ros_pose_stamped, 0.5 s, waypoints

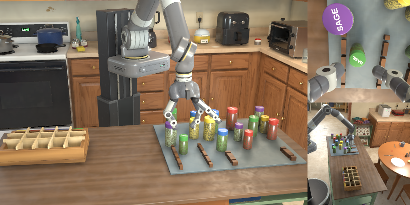R 611 -216 134, 2 3 -100, 54 84 4, 44, tips 0 -35 176, 30 125 157, 0 32 178, -30 125 157. Base. Camera 1414 -1100 660, -69 63 -35, 67 74 0
pose: {position: {x: 0.6113, y: -0.2163, z: 0.1342}, orientation: {x: 0.280, y: 0.960, z: 0.019, w: 0.007}}
gripper: {position: 0.0442}
thumb: {thumb_x: 0.0000, thumb_y: -0.0353, thumb_z: 0.1763}
index: {index_x: 0.0303, index_y: 0.1247, index_z: 0.1570}
middle: {middle_x: 0.0000, middle_y: 0.0322, middle_z: 0.1779}
ring: {ring_x: -0.0303, ring_y: 0.1247, ring_z: 0.1566}
base: {forward: 0.0000, left: 0.0000, turn_left: 0.000}

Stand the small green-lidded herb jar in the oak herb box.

pose: {position: {x: 0.6109, y: -0.2158, z: 0.0912}, orientation: {x: 0.280, y: 0.960, z: 0.019, w: 0.007}}
gripper: {position: 0.0440}
thumb: {thumb_x: 0.0000, thumb_y: -0.0354, thumb_z: 0.1762}
index: {index_x: 0.0303, index_y: 0.1240, index_z: 0.1576}
middle: {middle_x: 0.0000, middle_y: 0.0325, middle_z: 0.1779}
ring: {ring_x: -0.0303, ring_y: 0.1246, ring_z: 0.1570}
base: {forward: -0.0001, left: 0.0000, turn_left: 0.000}
